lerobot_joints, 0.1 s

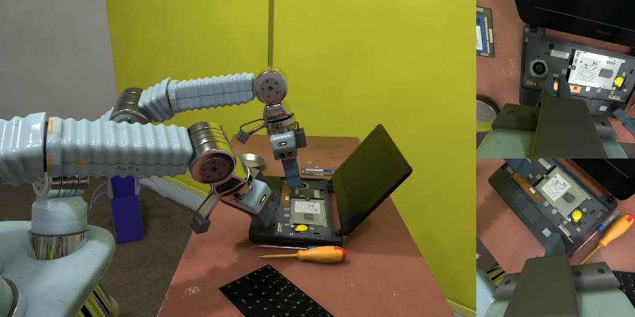R joints 5 31 27 81 -11 47 -37, 637 -53 40, 35 51 -79, 82 -58 0, 0. L joints -34 58 -56 38 25 83 -2, 695 110 48, 25 -1 -97, -3 -100 0, 12. Torso joints 245. Camera 666 -682 415, -11 92 -37, 99 12 -1
{"right_j1.pos": 4.7, "right_j2.pos": 31.2, "right_j3.pos": 26.7, "right_j4.pos": 81.4, "right_j5.pos": -10.5, "right_j6.pos": 46.6, "right_j7.pos": -37.1, "right_grip.pos": 0, "left_j1.pos": -33.8, "left_j2.pos": 57.6, "left_j3.pos": -56.0, "left_j4.pos": 38.3, "left_j5.pos": 25.0, "left_j6.pos": 82.9, "left_j7.pos": -1.9, "left_grip.pos": 13, "t1.pos": 245.4}

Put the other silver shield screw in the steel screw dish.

{"right_j1.pos": 4.6, "right_j2.pos": 31.4, "right_j3.pos": 26.6, "right_j4.pos": 81.4, "right_j5.pos": -10.7, "right_j6.pos": 46.5, "right_j7.pos": -37.0, "right_grip.pos": 0, "left_j1.pos": -34.2, "left_j2.pos": 57.4, "left_j3.pos": -56.0, "left_j4.pos": 39.4, "left_j5.pos": 24.9, "left_j6.pos": 82.3, "left_j7.pos": -2.1, "left_grip.pos": 13, "t1.pos": 245.2}
